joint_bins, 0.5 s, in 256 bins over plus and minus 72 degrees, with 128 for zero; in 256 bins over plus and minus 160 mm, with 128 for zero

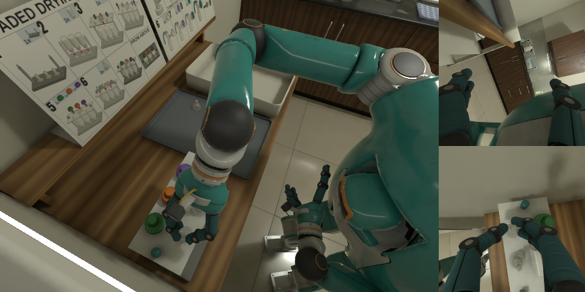R joints 99 48 -63 107 -101 71 -64, 514 20 203, 34 39 -86, 81 -58 6, 10, tips 0 -15 145, 12 7 146, -12 17 146. L joints 2 -1 -31 120 72 -83 87, 159 -140 45, -31 -94 -12, -40 1 92, 126, tips 0 75 145, 12 -74 147, -12 -74 147. Torso joints 452. Base. Camera 472 116 630, -8 -56 -82, -100 8 4

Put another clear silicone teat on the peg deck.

124 130 129 132 124 123 129 0 128 128 128 128 128 128 128 128 128 128 128 128 128 128 128 128 255 128 128 128 128 128 128 128 128 128 128 128 128 128
